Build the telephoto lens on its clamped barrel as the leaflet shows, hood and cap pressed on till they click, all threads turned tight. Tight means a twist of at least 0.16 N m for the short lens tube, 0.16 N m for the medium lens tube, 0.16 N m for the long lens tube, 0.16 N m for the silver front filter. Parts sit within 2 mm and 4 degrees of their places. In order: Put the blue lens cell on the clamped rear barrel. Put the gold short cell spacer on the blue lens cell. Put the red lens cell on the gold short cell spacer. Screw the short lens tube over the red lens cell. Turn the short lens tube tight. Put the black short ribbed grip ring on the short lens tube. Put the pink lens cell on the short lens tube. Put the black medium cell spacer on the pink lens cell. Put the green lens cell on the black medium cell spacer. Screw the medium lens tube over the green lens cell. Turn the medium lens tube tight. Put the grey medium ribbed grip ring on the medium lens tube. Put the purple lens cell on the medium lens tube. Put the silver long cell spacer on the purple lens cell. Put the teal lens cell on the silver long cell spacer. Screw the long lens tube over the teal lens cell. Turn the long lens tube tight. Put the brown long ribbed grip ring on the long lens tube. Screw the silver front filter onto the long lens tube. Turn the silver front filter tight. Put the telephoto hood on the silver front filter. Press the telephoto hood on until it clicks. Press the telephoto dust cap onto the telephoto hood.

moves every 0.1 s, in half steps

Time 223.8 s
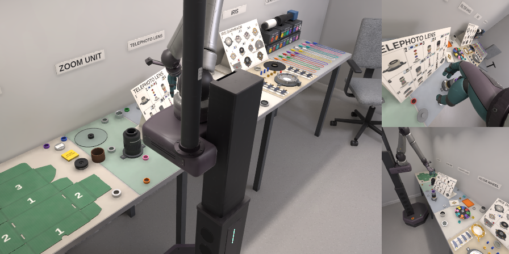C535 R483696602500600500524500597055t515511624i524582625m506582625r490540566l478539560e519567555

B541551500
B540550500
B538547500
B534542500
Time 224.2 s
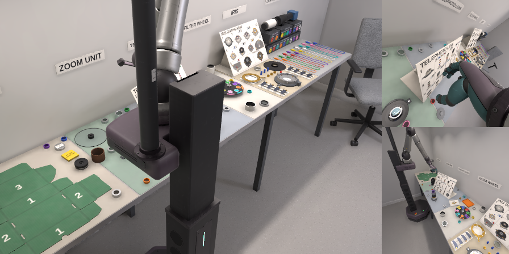C535 R455696598500600500524500597055t515511624i524582625m506582625r490540566l478539560e491567552

B528535500
B522527500
B515518500
B507509500
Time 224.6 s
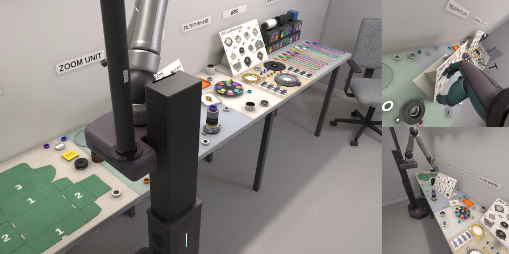C535 R442696597500600500524500597055t515511624i524582625m506582625r490540566l478539560e475567549

hold
hold
hold
hold
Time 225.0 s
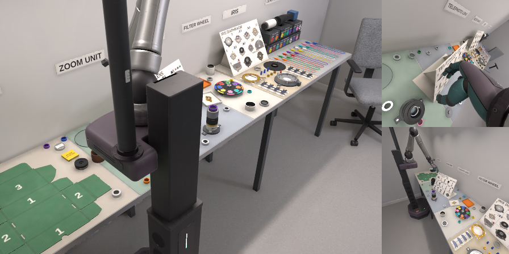C535 R443696597500600500524500597055t515511624i524582625m506582625r490540566l478539560e475567549

hold
hold
hold
R495486510500498500500
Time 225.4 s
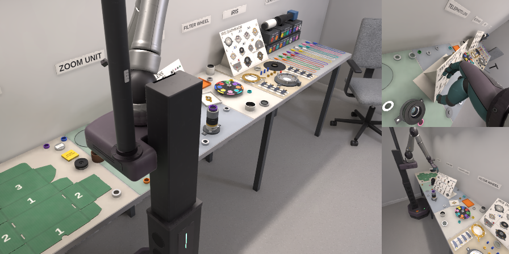C535 R442696597500600500524500597055t515511624i524582625m506582625r490540566l478539560e475567549

R485474525
R467468558500494500500
R449476585500490500500
R440506605500488500500e479542553
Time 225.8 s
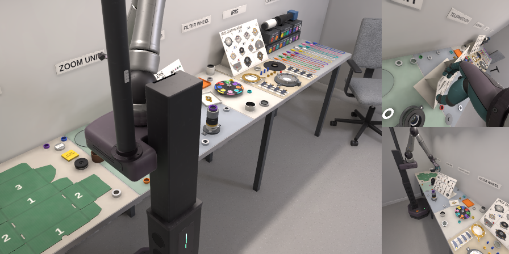C535 R437692607500600500520500598055t515511624i524582625m506582625r490540566l478539560e472566549

R436542609500488500500e480570581
R442580601500488500500e479596597
R449606589502490500500e475612599
R454620582502492500500e471622595
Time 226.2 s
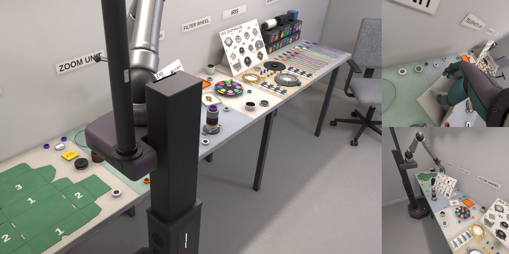C535 R427705623500600499514501599055t515511624i524582625m506582625r490540566l478539560e468579563

R454624578502492500500e467628584
R456626576502492500500
R456626576502492500500
R456626576502492502500
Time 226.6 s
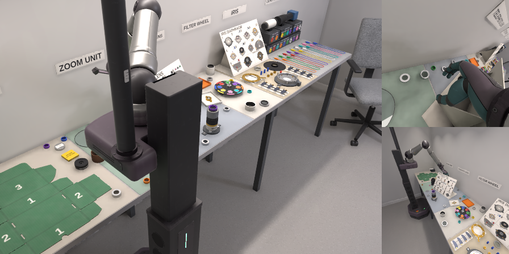C535 R419725636501600499510501600055t515511624i524582625m506582625r490540566l478539560e462600575

R456626576502492502500
R458622572e454640532
R463614564e459638522
R471592547e465614512
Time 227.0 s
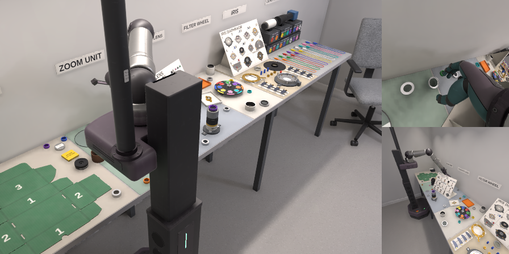C535 R412745648500600499507501600055t515511624i524582625m506582625r490540566l478539560e455622581

R482566529502500500500
R491540514
R496522506
R498510500
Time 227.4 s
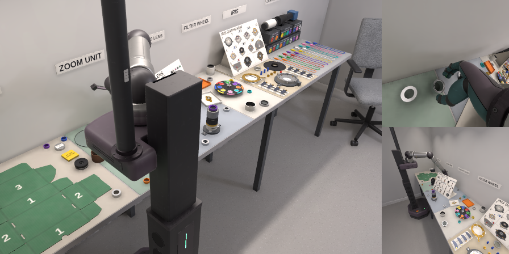C535 R411752651500600500507500600055t515511624i524582625m506582625r490540566l478539560e451632582

R500504500
hold
hold
hold
R502522498
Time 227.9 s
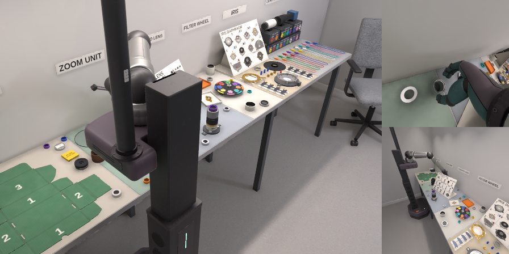C535 R411753651500600500507500600055t515511624i524582625m506582625r490540566l478539560e451633582

R504544498
R504550498
R502536500
hold
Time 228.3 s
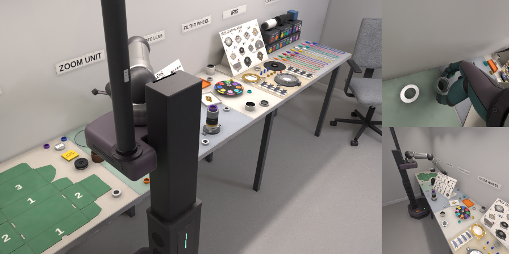C535 R411760651500600500507500600055t515511624i524582625m506582625r490540566l478539560e450639582

hold
hold
hold
Rt500512500i500488500m500488500
hold
